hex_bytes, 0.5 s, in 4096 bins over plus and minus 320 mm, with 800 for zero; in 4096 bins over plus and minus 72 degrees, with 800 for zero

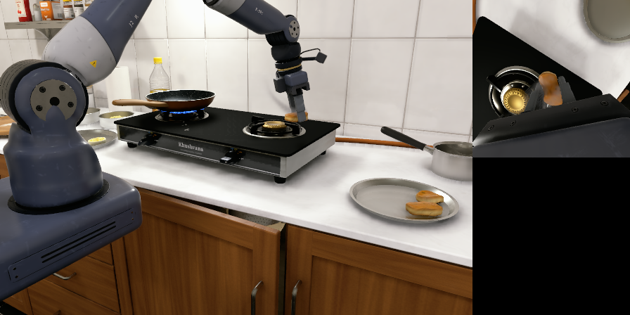R 167 218 981, 23 97 6, 23 1 -97, 31. Base. Camera 1242, 0 33 95, 100 1 0

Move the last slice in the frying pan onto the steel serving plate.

983A7C99B7B7803921B8A800800800
